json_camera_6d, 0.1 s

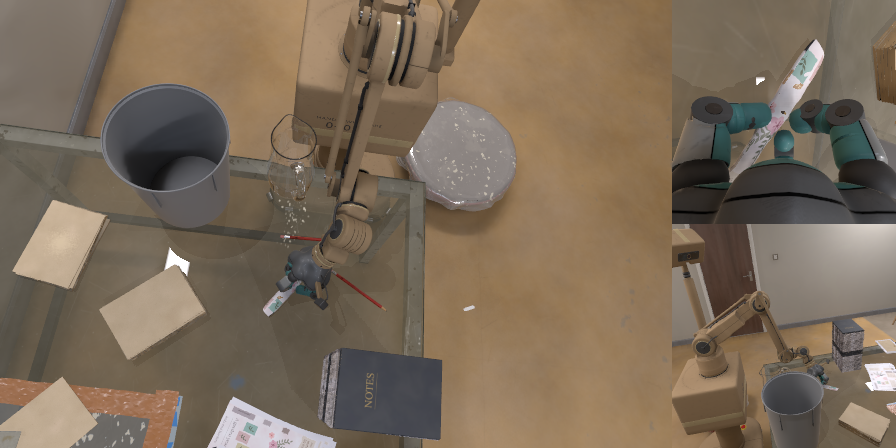R -105 141 1042, -62 55 57, -75 -62 -22, 25, tips 0 -24 110, 15 9 106, -23 13 110. Camera 1057, 14 -33 -93
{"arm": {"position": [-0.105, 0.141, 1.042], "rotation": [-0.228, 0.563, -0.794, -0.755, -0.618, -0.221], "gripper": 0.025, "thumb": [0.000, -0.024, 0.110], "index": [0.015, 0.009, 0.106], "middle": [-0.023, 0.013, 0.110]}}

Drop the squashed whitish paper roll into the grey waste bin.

{"arm": {"position": [-0.102, 0.131, 1.015], "rotation": [-0.221, 0.566, -0.794, -0.759, -0.611, -0.224], "gripper": 0.010, "thumb": [0.000, -0.019, 0.106], "index": [0.016, 0.009, 0.105], "middle": [-0.016, 0.009, 0.105]}}
